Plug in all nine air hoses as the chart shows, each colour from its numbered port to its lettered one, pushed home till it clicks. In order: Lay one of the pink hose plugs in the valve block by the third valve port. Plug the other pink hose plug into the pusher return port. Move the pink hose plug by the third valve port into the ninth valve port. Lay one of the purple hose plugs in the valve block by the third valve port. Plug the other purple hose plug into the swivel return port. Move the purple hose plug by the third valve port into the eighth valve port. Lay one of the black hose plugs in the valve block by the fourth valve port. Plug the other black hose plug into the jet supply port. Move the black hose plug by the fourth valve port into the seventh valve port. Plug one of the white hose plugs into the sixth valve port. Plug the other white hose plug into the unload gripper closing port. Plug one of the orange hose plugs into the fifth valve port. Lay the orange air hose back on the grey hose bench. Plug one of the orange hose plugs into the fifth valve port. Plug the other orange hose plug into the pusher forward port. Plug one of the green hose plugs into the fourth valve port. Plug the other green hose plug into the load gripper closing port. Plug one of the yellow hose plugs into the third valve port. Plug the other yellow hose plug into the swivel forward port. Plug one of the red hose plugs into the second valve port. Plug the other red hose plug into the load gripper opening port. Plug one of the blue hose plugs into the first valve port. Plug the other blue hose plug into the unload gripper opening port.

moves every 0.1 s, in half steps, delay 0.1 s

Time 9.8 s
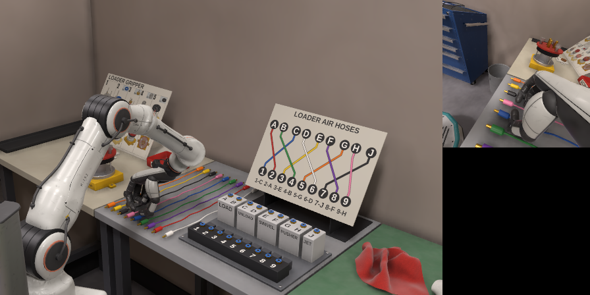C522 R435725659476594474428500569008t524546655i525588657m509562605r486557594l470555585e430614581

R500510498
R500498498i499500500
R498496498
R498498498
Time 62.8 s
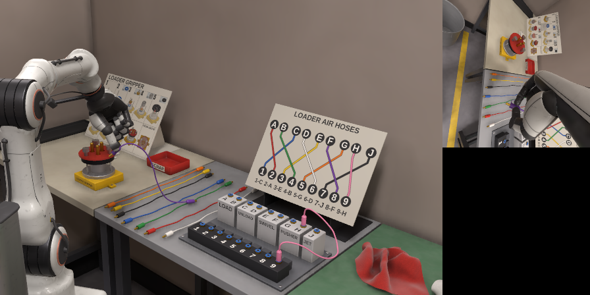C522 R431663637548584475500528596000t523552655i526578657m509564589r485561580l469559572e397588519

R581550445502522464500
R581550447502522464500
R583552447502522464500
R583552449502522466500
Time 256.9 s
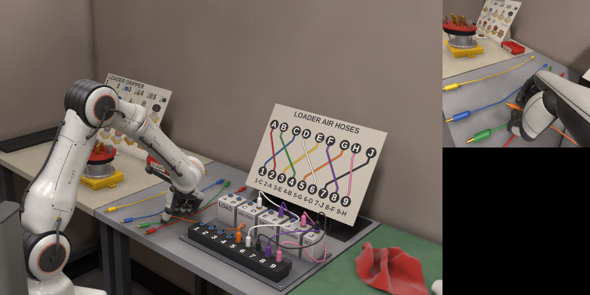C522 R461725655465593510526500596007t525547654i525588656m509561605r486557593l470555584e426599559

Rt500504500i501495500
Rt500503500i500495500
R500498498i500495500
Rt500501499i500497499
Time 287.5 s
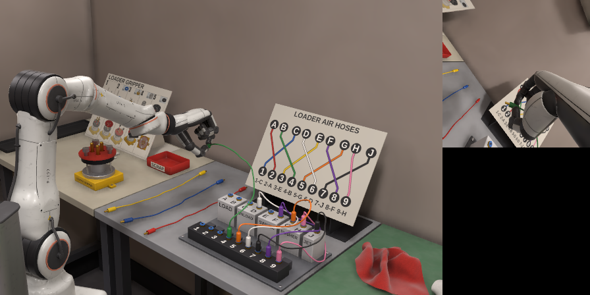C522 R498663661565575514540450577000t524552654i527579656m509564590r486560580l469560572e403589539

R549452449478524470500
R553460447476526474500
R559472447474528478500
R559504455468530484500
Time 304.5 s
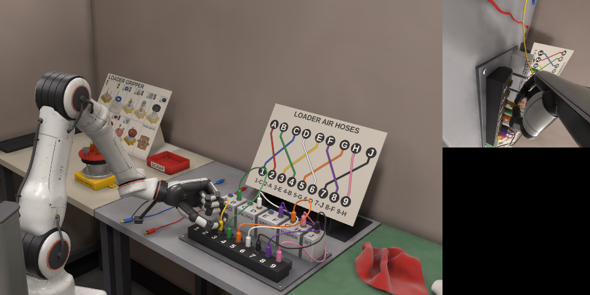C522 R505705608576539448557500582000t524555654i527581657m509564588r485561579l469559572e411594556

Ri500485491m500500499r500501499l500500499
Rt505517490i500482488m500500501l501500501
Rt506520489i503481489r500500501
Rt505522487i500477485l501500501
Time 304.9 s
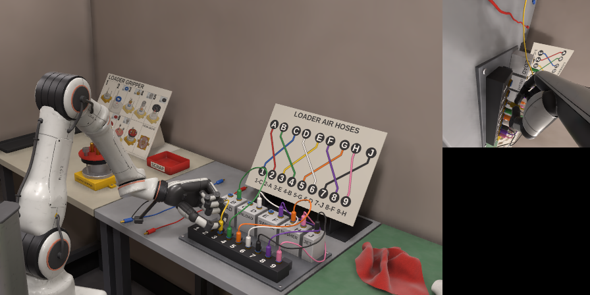C522 R506704609576539448557499582000t526555654i535582658m509565588r486562578l468560571e411594557

Rt505523486i493473481m500499501
Rt508523486
Ri503475483
Ri505477485
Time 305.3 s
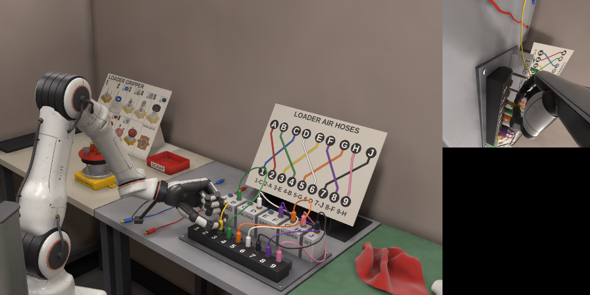C522 R505705608576539448557500582000t523555654i526581657m509564589r486562579l468560572e411594557

hold
hold
hold
hold
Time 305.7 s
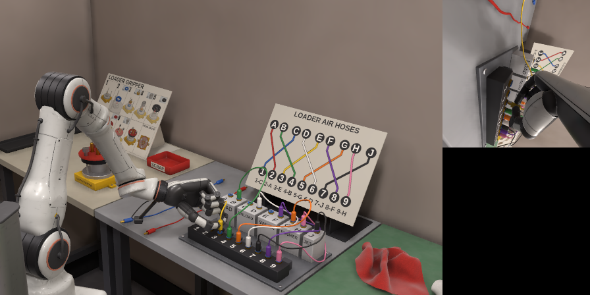C522 R505705608576539448557500582000t524555654i526581657m509564589r486562579l468560572e411594557

hold
hold
hold
hold
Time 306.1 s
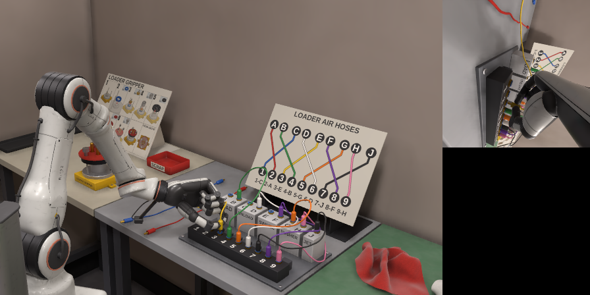C522 R505705608576539448557500582000t524555654i526581657m509564589r486562579l468560572e411594557

hold
hold
hold
hold
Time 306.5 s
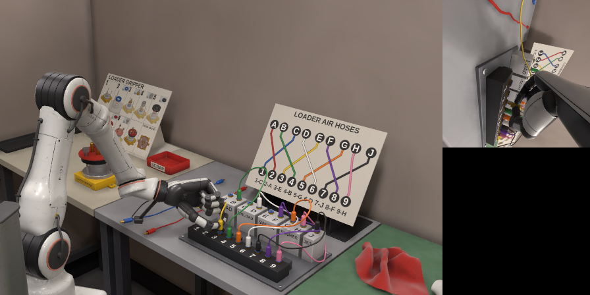C522 R505705608576539448557500582000t524555654i526581657m509564589r486562579l468560572e411594557

hold
hold
hold
R500502500498500502500
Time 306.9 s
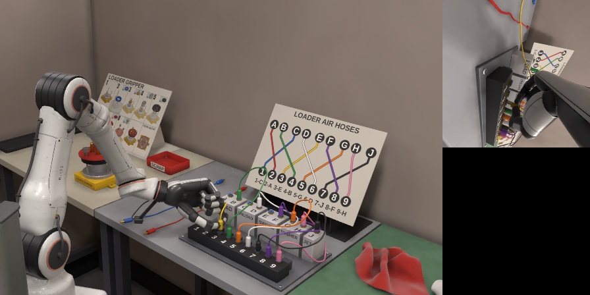C522 R505705608576539448557500582000t524555654i526581657m509564589r486562579l468560572e411594557

R498504500494500502500
R498506500496500502500
R498510498
R498514496
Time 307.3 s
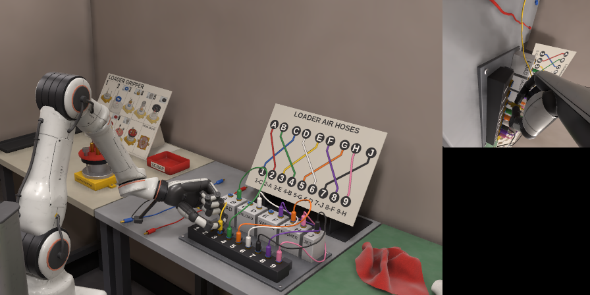C522 R505705609575539447557503582000t524555654i526581657m509564589r486562579l468560572e411594557

R498516496
R498516494
R496518494
R498520494
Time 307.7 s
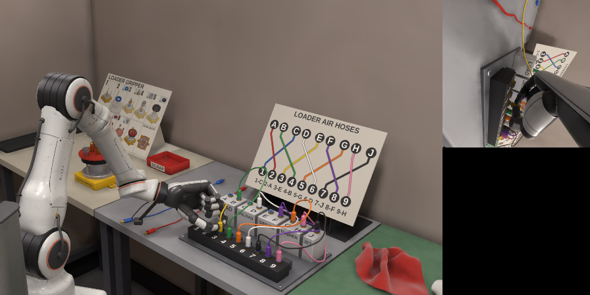C522 R505707609575539447557502582000t524555654i526581657m509564589r486562579l468560572e412595558

R498520494t504523486
R498514494
hold
hold
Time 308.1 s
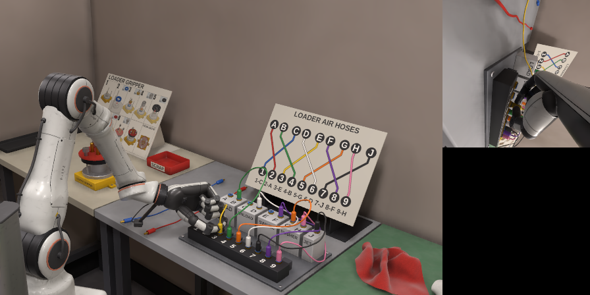C522 R505708609575539447557502582000t523555654i526581657m509564589r486562579l468560572e412595559

R498504496t503516492i503484491
R500498500t501504498i501496498
R500498500t500499500i500501500
R498494500t500499500
R484478510504496498500t500498500i500502500
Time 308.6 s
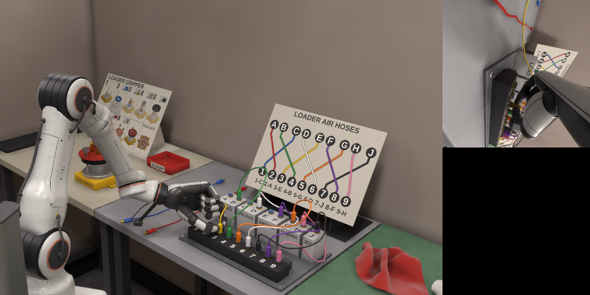C522 R505708609575539447557503582000t523553654i526582657m509564589r486562579l468560572e412595559

R470458522512490498500t500498500i500502500
R462454538522486504500t500494499i499505500m500499504r500499502l500499502
R461462553532484512500m500498509r500495505l501496504
R463474564540484519500t501496500m500497511r500496509l502496506
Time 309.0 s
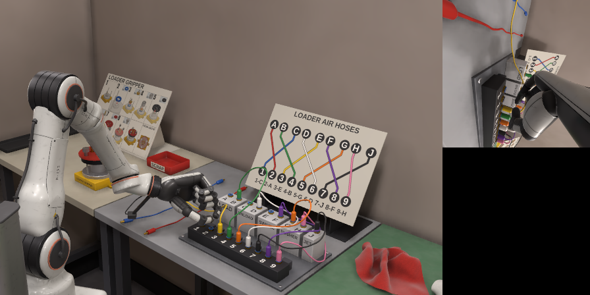C522 R498700616578546458550493586005t523548654i525586657m509563591r486561580l468559573e406591549

R469486566540484525500m500499510r500499505l502498508
R475492564538486528500m500500503r500500503l501499507
R475494564540488531500m500500503r500500503
R477494562538490536500m499501503l500500503
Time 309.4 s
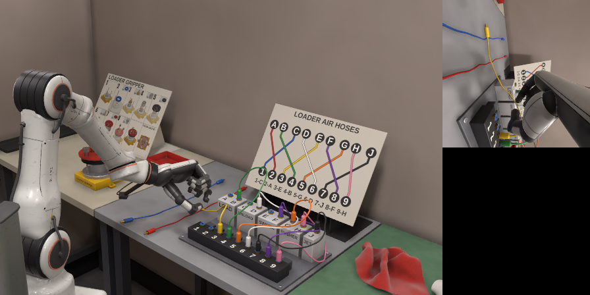C522 R491699632571568483544476587007t524546654i525588657m509561601r486558587l470555582e403589542

R479492562536492538500r500500503
R481492560532494538500m500501502r500500503
R481494560531496540500r500500503l501500501
R481496562529496544500r500500503
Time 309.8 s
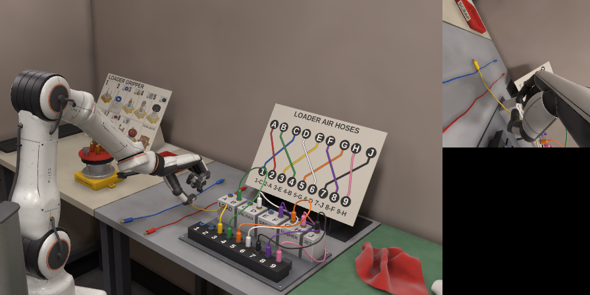C522 R486699647550586506547467582008t524546654i525588657m509561605r486558592l469556584e404589541

R481496564527496546500
R481498566521498546500
R481500568517498546500
R483502566515498542500
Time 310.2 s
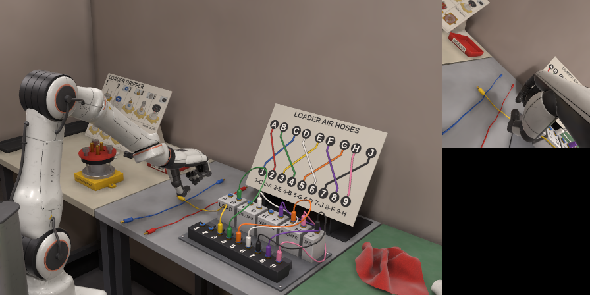C522 R480700662519596521556471577008t524546654i525588657m509562605r486558594l470555585e409591548

R483504560508500538500
R483510560504500536500
R485528562498502538500
R487550558497502540500
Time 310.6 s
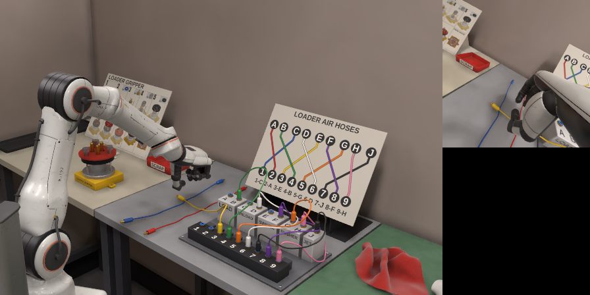C522 R475704676491596526562485577008t524546654i525588657m509562605r486558594l470555585e417596559

R491564540494502534500
R496566522494502524500
R498556510494502514500
R500540504496502506500
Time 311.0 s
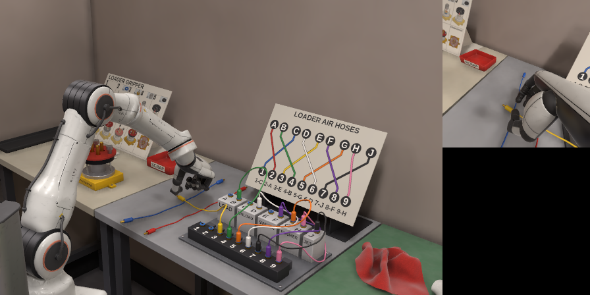C522 R472717683470593521565504576008t524546654i525588657m509562605r486558594l470555585e425604570

R500518500
hold
hold
hold
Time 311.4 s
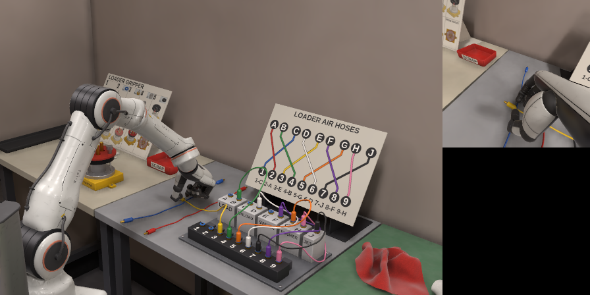C522 R472721684469593520565506576008t524546654i525588657m509562605r486558594l470555585e426605571

R498500500
R496502504
R496506506
R494508504
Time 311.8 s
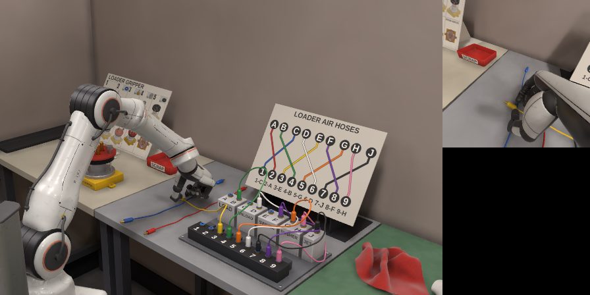C522 R472722684469593520565506576008t524546654i525588657m509562605r486558594l470555585e426605572

R494506504
R496504504
R498506500
R500506498
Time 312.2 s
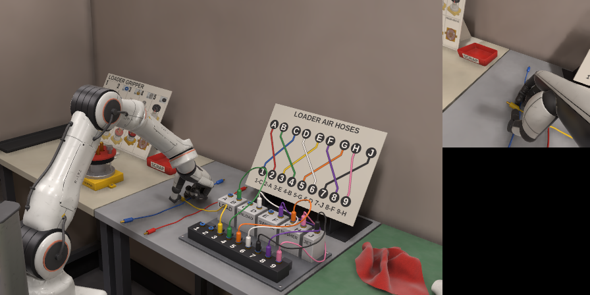C522 R471724686469593520565506576008t524546654i525588657m509562605r486558594l470555585e426606573

R500506498
R500506498
R500508498
R498510498
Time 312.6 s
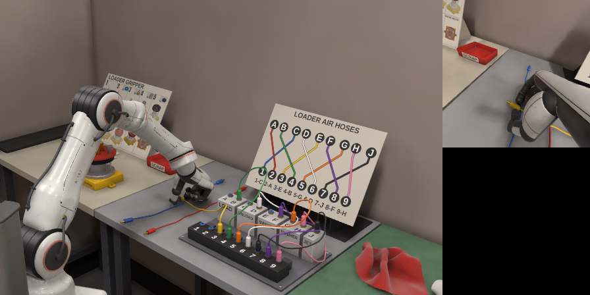C522 R471725686469593520565505576007t524546654i525588657m509562605r486558594l470555585e426606574

R498498498
R498496496
hold
hold
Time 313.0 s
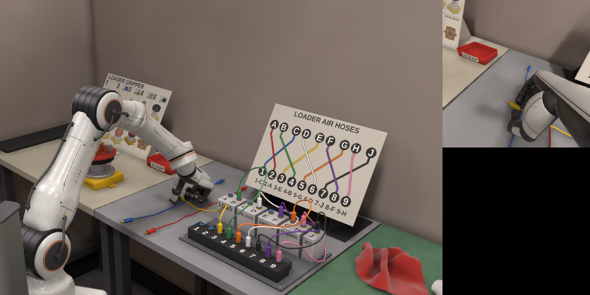C522 R471725686469593520565505576007t524546654i525588657m509562605r486558594l470555585e426606574

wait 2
Rt500504500i500495500
Ri501495500
Rt500504501i500495500
Rt500503501i500495500
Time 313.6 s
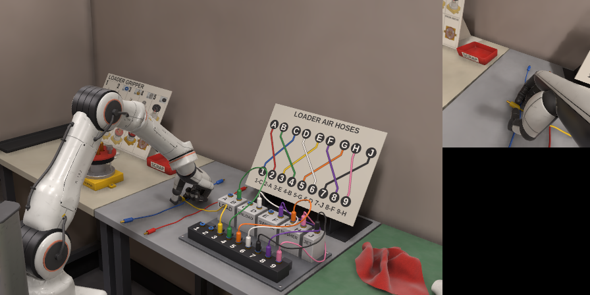C522 R471725686469593520565506576002t524550654i525583657m509562605r486558594l470555585e426606574

Rt500498500i500495500
R498498498t501504497i501494497m500500499r500500499l500500499
Rt502514493i503487492m500500496r500500496l500500496
Rt503522488i504482487m500500495l501500496
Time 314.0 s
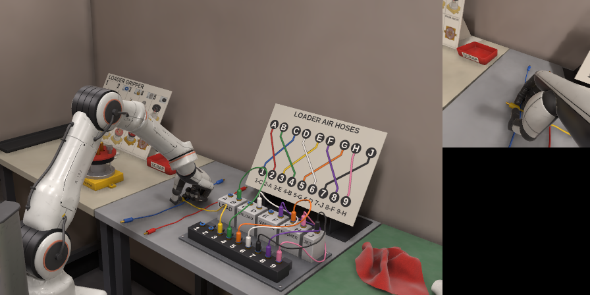C522 R471725686469593520565506576000t524551654i526579656m509562603r486558592l470555583e426606574

Rm500500495r500500496l501501496
Rt503519491i503482490m500500495r500500496l501501496
R500496498t502515494i502486493m500500496r500500496
Rt501511495i501490495m500500496r500501496l501501497
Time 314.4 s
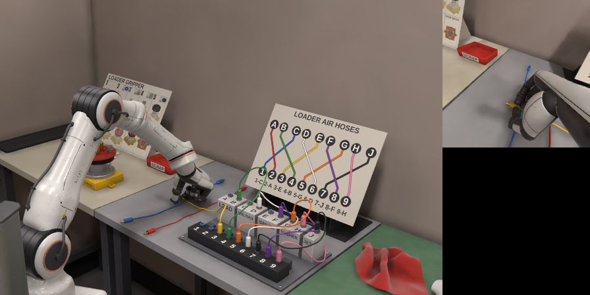C522 R471725686469593520565506576000t525552654i527579656m509562597r486557587l470556578e426606573

R502486496502500500500m500500496r500501496l500501497
R504460490504502496500m500500496r499501496l500501497
R510430484508502492500m500500496r499501496l500501497
R518408476512500482500t502512494i502489494m500501497
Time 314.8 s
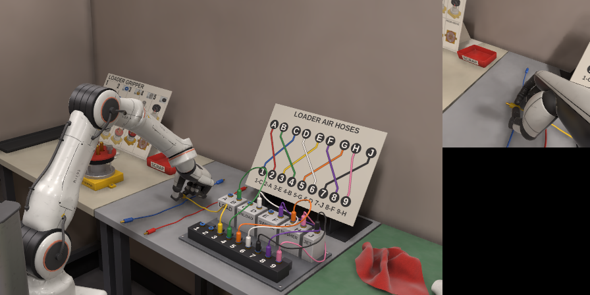C522 R472716684472593524566501575000t524552654i526579656m509562592r486558582l470558574e424602569

R526402468512500474500t503514493i503486492m500502498r500502498l500501498
R534396462512500468500t503517491i503484490l500501499
R537398458510500464500t503520490i504482489m500501499r500502499
R541402457507500460500t503522488i504479487
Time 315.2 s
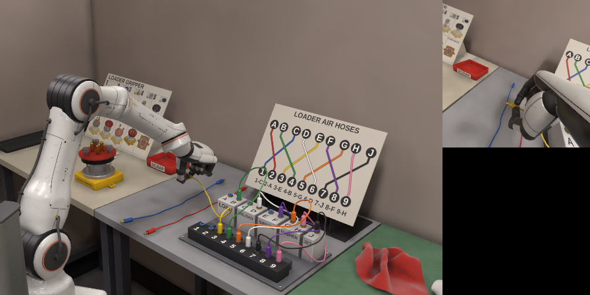C522 R480694677495595532564478574000t524552654i526579656m509564589r486560580l469559572e415594554

R545408457505502458500t504524486i505477485
R547416455501504456500
R549422451497506456500
R553428445493508456500
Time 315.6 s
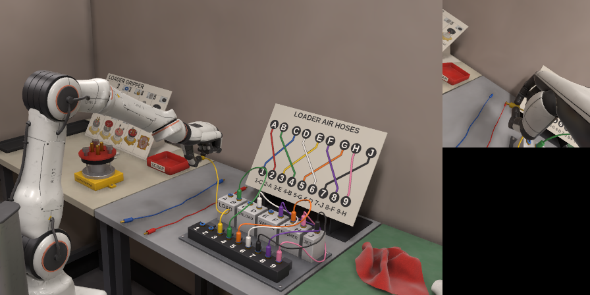C522 R492674667526590534555457572000t524553654i526579656m509564589r486561580l469559572e407589542

R557438441489512458500
R557446441487514458500
R559450439483516460500
R561456437480518462500
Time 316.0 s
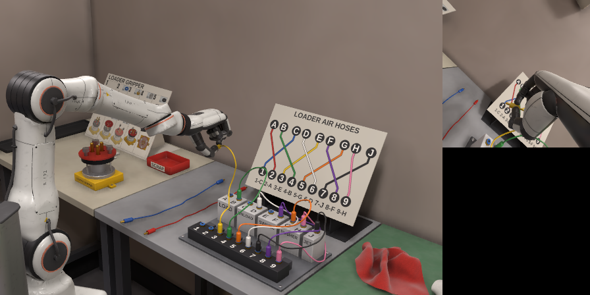C522 R506661654555580523547447571000t524553654i526579656m509564589r486561580l469559572e402588535

R563462435478520466500
R565468435476522470500
R569472433472524472500
R573480431468526474500
